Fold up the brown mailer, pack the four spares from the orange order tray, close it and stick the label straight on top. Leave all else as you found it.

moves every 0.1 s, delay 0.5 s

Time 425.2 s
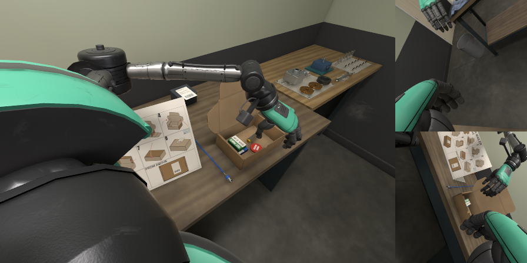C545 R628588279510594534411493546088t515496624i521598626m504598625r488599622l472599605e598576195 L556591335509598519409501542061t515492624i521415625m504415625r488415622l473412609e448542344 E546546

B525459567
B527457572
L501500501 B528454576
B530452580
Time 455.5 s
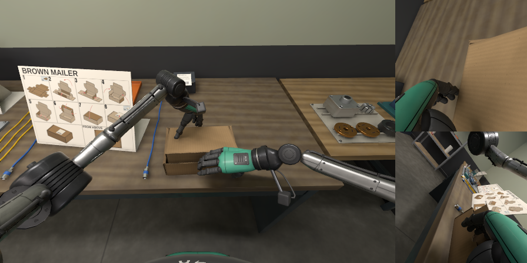C547 R515618317466591523406466495096t515488623i521606624m504606626r487607621l474600603e617563258 L491610359481597486435477428096t517514622i520393624m504394625r487394621l472396602e429576288 E500546

R500497487l501502499 Lt497495502i501506502
L498504500501501499500i501508502
Lt497494502i501509503
L498504499i501509502
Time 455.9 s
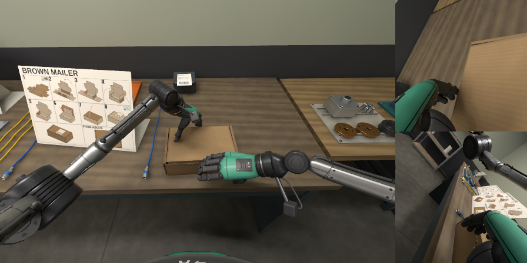C547 R515615310466591523406466496096t515488623i521606624m504606626r487607621l469601603e620559255 L491612358488599494434488426096t516514622i521393623m504394625r487394621l472396602e425579283 E500546

L498504499t496493502i501510503
hold
Li500508502
Lt497492502i500509502
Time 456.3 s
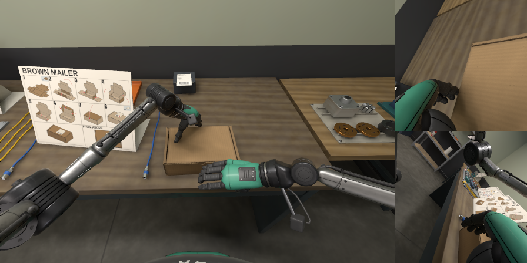C547 R516614304466591523406466496096t515488623i521606624m504606626r487607621l472604602e622556252 L491613358491600497434492426096t516514622i521394624m504394625r487394621l472396602e424580281 E500546

R499499500 Lt498492502
Li500509502
R499500500 Li500509502
Lt498491502
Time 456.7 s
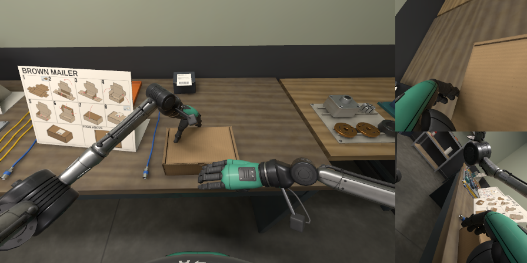C547 R516614304466591523406466496096t515488623i521606624m504606626r487607621l472604602e622556252 L491613358491600497434492426096t515514622i521398625m504394625r487394621l472396602e423580281 E500546

Li501510502
Lt499491503
hold
Li501509502
hold
R502498501t500504501i500491501m500496499r500495500l500497502 L498500500t500492502i500504501m500504500r500505500l500503502
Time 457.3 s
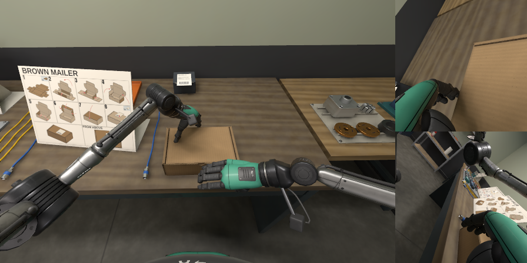C547 R515614304466591523406466496096t515488623i521606624m504606626r487607621l472604602e622557252 L491613358491600497434492426096t514513622i520399625m504394625r487394621l472396602e423580281 E500546

R507494504500500499500t500509501i500485501m500490499r500489500l501493504 L497490503502499499500t500489502i500501500m500510500r500511500l500507504
R512489507499500498500t499511501i500485501m500489500r500487500l501492504 L496480508505496498500t501489501i500499500m500512500r500513500l500509504
R517485510498500497500t499513500i500487500m500487500r500487500l501491504 L494474514508492496500t501488500m500512500r500512500l500509504
R521482514498500496500t499512500i500487500m500487500r500487500l500491504 L493474519510490495500t500490500m500512500r500513500l500508503
R523481518497500495500t500512500i500488500m500488500r500487500l500493503 L492477521512488495500t500489500m500512500r500513500l500509502
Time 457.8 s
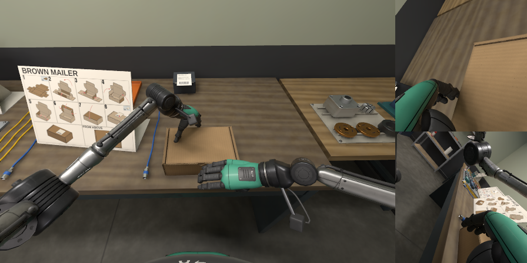C547 R516614304466591523406466496096t515488623i521605624m504606626r487607621l472604602e622557252 L491613358491600497434492426096t514513623i521400626m504394625r487394621l472396602e424580281 E500546

R523480523496500495500t500513500i500488500m500488500r500488500l500490502 L492481522513486495500t500488500i500499500m500512500r500512500l500513501
R522480526496500495500t500512500i500488500m500488500r500488500l500487501 L492485522513486495500t500489500m500512500r500512500l500514501
R520481528495500494500t500510500i500493500m500488500r500488500 L492488522513486495500t500490500m500512500r500512500l500513500
R518483530495501494500t500509500i500495500m500489500r500493500l499491499 L492490521513486495500t500491500i500499500m500511500r500505500l500506500
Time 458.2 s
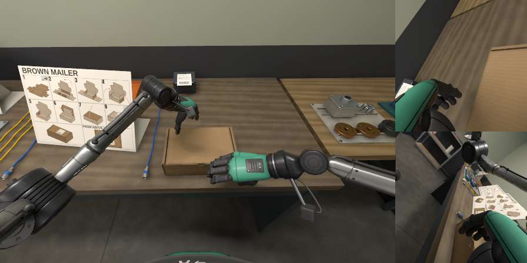C547 R522609307469593521405469496073t515502624i521587625m504592625r487591621l473595607e624553251 L489604363494600504440500420079t515498625i521399626m504407625r487409621l472406607e422579282 E500546

R515484533495501495500t500508500i500497500m500495500r500495500l500491499e491504522 L492492521513487495500t500492500i500498500m500505500r500505500l500505500
R512487535495501495500t500503500m500496500r500497500l500497500e488505527 L492493521513487495500t500498499i500502500r500489500l500490500
R508489537494501495500t500503500i500499500l500496500 L492494522513486495500t502481494i500514502m500506498r500491500l500492500
R504493538494502495500t501506499i500497500m500497500 L492496521513486495500t500499500i500503500m500502500r500503500l500503500
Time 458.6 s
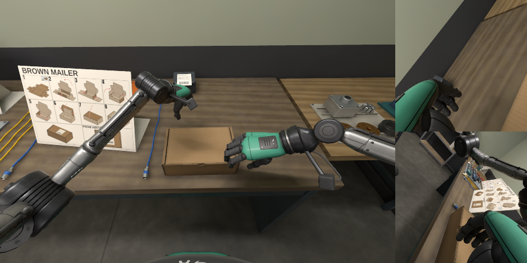C547 R531601317476596517403476497043t515516624i521571625m504577625r487576621l473581610e624549253 L486596373499598522457519412059t515485625i521398625m504422625r487424621l472421609e422580280 E500546

R499496536495502495500t500501500i500500501m500499500l500499500 L493496521513486495500t500500501i500505499m500501500r500505500l500506500
R495500532496502496500t500501500i500501500l500499500 L493497521512486495500i500506499l500504500e515505499
R493501527497502497500i500501500m500501500 L494499519511488496500i500510500r500504500l500504500e515503499
R494502521498501498500 L495499515510490497500i500512500
